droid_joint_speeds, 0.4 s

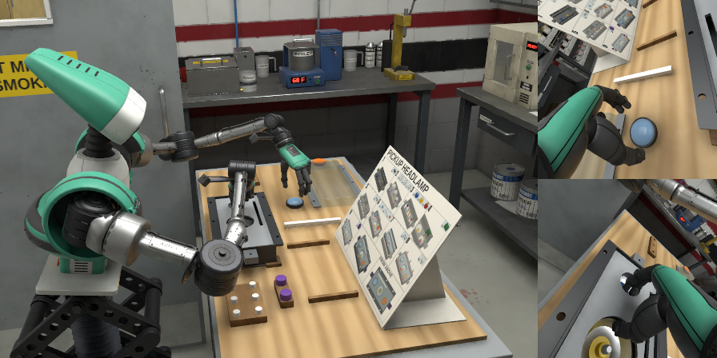R joints 77 23 -68 108 80 -65 -12, 405 117 67, 4 11 -99, 1 99 11, 49, tips 15 15 124, 24 79 125, 7 79 125, -10 41 57, -22 42 51. L joints 73 48 -47 82 90 -78 -35, 597 227 75, 1 0 -100, -51 86 -1, 69, tips 15 -5 125, 23 -89 126, 6 -89 125, -10 -40 66, -22 -39 60. Torso joints 209. Base. Camera 293 -1270 773, 14 91 -40, 99 -16 -3

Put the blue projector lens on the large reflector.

[0.03, -0.01, 0.02, 0.01, 0.03, -0.03, 0.02, 0.48, 0.000, 0.000, 0.000, 0.000, 0.000, 0.000, -0.003, 0.002, 0.000, 0.000, 0.000, 0.007, 0.002, -0.004, 0.013, 0.00, 0.00, 0.00, 0.00, 0.00, 0.00, 0.00, 0.28, 0.000, 0.000, 0.000, 0.000, 0.000, 0.000, 0.000, 0.000, 0.000, 0.000, 0.000, 0.000, 0.000, 0.000, 0.000, 0.000, 0.000, 0.000, 0.000]
